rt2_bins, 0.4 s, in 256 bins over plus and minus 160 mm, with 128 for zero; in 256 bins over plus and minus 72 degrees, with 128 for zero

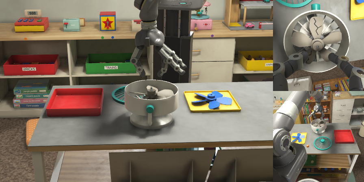R 794 77 212, -1 6 -100, -10 99 6, 46, tips 0 -36 176, 30 124 157, 0 34 178, -30 122 159. Base. Camera 2265 425 747, -89 -25 -38, -27 96 -1

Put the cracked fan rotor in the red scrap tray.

0 130 128 98 128 128 128 177 128 128 128 128 128 128 128 128 128 128 128 128 128 128 128
